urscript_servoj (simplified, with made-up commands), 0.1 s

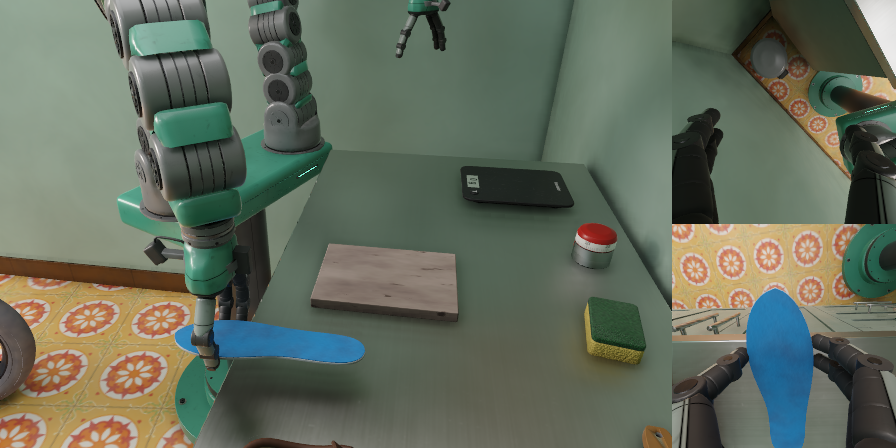R joints 21 11 12 18 -21 25 -144, 533 -569 964, 0 0 -100, -42 91 0, 64, tips 0 -45 145, 12 35 147, -12 37 147. L joints 12 -4 22 24 -43 33 62, 332 433 1119, 0 0 -100, -36 -93 0, 126, tips 0 75 145, 12 -74 147, -12 -74 147. Camera 932 -916 1421, -47 72 -50, 84 54 -1
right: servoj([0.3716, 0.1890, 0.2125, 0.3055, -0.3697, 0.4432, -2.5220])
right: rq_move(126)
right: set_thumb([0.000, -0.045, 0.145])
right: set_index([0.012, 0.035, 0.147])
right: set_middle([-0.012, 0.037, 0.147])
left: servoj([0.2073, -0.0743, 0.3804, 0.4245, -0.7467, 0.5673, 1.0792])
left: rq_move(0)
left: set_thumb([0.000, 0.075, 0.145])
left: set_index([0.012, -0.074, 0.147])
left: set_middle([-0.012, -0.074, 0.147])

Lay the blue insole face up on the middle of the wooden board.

right: servoj([0.3344, 0.1731, 0.1826, 0.3309, -0.3393, 0.4309, -2.4194])
right: rq_move(157)
right: set_thumb([0.000, -0.032, 0.144])
right: set_index([0.012, 0.026, 0.146])
right: set_middle([-0.012, 0.028, 0.146])
